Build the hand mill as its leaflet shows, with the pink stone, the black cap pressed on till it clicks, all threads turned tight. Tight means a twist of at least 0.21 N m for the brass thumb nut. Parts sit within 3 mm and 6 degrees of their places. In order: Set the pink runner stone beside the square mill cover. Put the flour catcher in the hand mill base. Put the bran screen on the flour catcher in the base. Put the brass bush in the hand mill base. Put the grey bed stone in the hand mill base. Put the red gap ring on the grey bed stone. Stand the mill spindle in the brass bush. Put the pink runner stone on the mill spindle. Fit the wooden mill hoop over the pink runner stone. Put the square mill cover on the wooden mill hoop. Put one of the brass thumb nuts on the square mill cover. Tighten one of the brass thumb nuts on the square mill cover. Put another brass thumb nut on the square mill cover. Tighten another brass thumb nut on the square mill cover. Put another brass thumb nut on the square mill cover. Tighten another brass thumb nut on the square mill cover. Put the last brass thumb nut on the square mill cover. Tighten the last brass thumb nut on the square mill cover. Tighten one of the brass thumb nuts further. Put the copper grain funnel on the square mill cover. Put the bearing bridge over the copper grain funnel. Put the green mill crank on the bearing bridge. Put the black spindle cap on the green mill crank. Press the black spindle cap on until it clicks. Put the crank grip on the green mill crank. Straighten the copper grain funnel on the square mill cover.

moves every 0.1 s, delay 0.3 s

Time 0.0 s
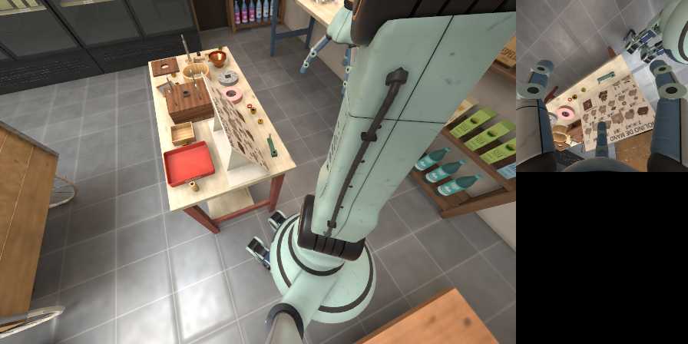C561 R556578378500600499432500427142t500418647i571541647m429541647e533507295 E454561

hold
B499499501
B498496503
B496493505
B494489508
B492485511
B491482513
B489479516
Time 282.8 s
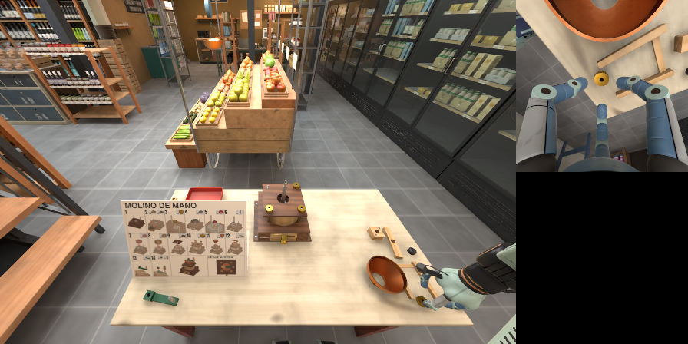C541 R640664290500600500586500552050t500467646i528516647m472517647e596529270 E500541

R499517500t500510496i486492494m514492494
R500512500t500500501i499499500m500499500
R500506500m496502502
R500502500t500495502i507504503m492504503
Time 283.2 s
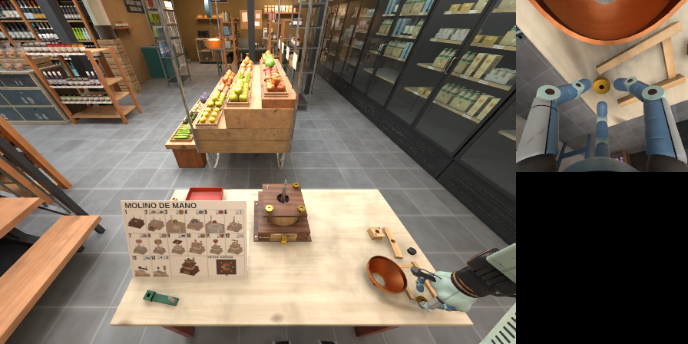C541 R640672290500600500586500552038t500473646i524514646m477514647e600534273 E500541

Rm496502501
Ri501501501m499501500
Rt500505500i496498500m505498500
Ri496498500
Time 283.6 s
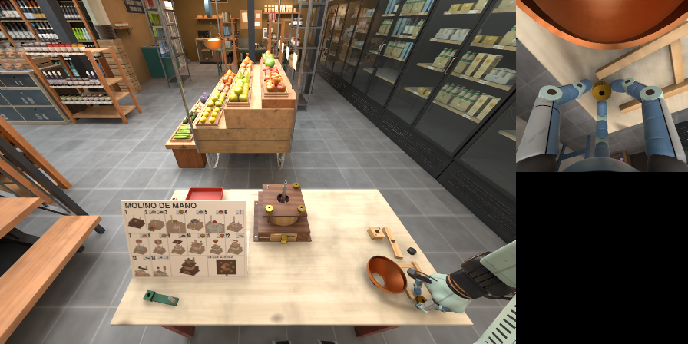C541 R640675290500600500586500552036t500474647i522513646m478513647e602536275 E500541

Rt500505500i495497500m505497500
Rt500505500i496498500m505497500
Rt500505500i496498500
Rt500506498i493496497m508495497
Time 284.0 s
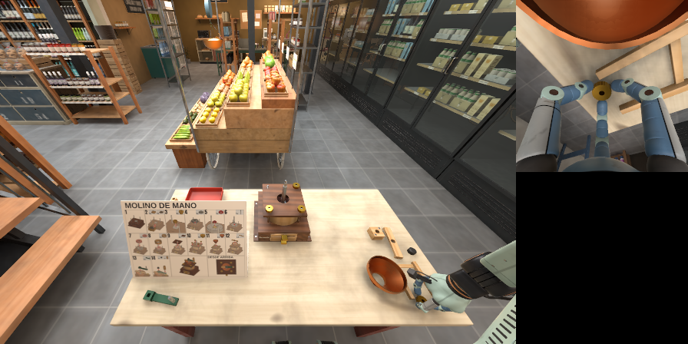C541 R640675290500600500586500552031t500477647i521512646m480512647e602536275 E500541

Rt500517491i478487487m522487486
Rt500525484i469482477m531482476
Rt500521488i473484481m526485481
Rt500519489i474484482m525486483
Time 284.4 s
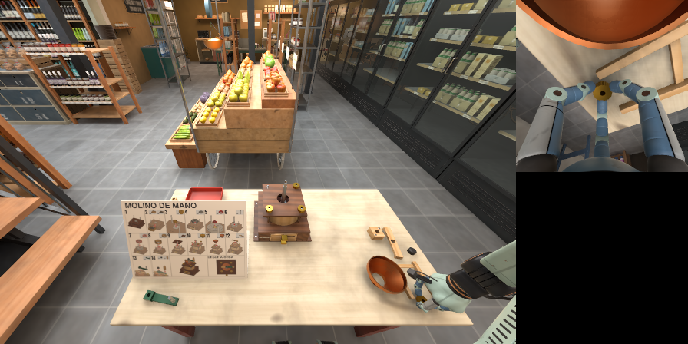C541 R640675290500600500586500552024t500480647i518511647m483510647e602535275 E500541

Rt500521488i471482479m528485480
Rt500523487i469481477m530484479
Rt500524486i468481476m530484478
R500498500
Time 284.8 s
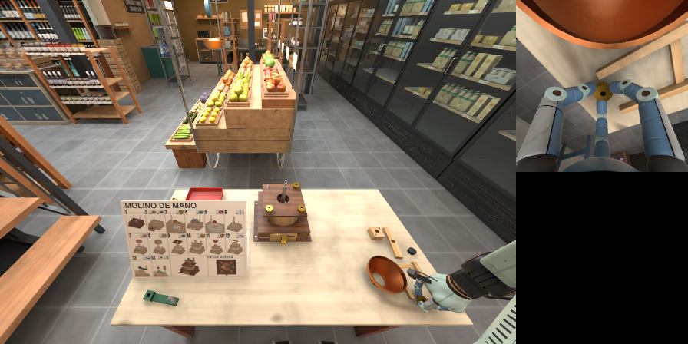C541 R640675290500600500586500552022t500482645i517510646m484509645e602536275 E500541

R500488500
R499475501500499500500i469481476
R496461503500498500500
R492453505500496500500
R483455512500491500500
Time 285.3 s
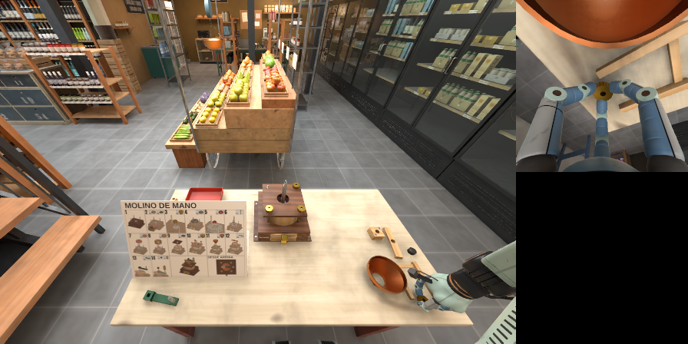C541 R640673290500600500586500552021t500482645i517510646m484509645e600534274 E500541

R474462519499485500500
R466470526499478500500i468481476m531485477
R462477529499473501500
R461480530500470501500
